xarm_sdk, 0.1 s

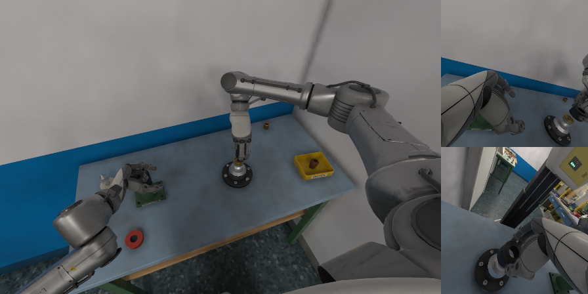R 576 -275 160, 0 0 -100, -94 33 0, 45, tips 13 20 134, 26 82 135, 6 81 135, -11 47 60. L 532 40 201, 15 -79 -59, -98 -18 0, 37, tips 13 -14 134, 17 -87 135, 7 -47 80, -11 -43 71. Base. Head -20 48. Camera 131 -26 738, 63 -23 -75, -34 -94 0
right.set_servo_cartesian([576.4, -274.5, 159.9, -179.8, -0.1, -109.4])
right.set_gripper_position(372)
right.move_thumb(13.5, 19.6, 134.0)
right.move_index(25.7, 81.7, 135.4)
right.move_middle(6.2, 80.7, 135.3)
right.move_ring(-10.9, 47.0, 60.2)
left.set_servo_cartesian([531.6, 39.6, 201.2, -179.8, -54.0, -79.7])
left.set_gripper_position(303)
left.move_thumb(12.6, -13.8, 133.9)
left.move_index(16.7, -87.2, 135.4)
left.move_middle(6.8, -46.7, 80.0)
left.move_ring(-10.7, -43.3, 71.1)
base.move(0.0, 0.0, 0.0)
head.move(-19.7, 48.0)

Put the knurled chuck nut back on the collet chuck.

right.set_servo_cartesian([575.7, -261.9, 149.0, -180.0, 0.2, -109.4])
right.set_gripper_position(252)
right.move_thumb(16.5, 50.7, 125.8)
right.move_index(24.3, 65.9, 132.4)
right.move_middle(6.6, 66.1, 130.3)
right.move_ring(-10.9, 47.1, 60.2)
left.set_servo_cartesian([531.2, 39.6, 201.3, -179.7, -53.9, -79.7])
left.set_gripper_position(308)
left.move_thumb(12.9, -13.9, 133.8)
left.move_index(16.7, -87.4, 135.4)
left.move_middle(6.9, -46.8, 79.9)
left.move_ring(-10.7, -43.6, 71.1)
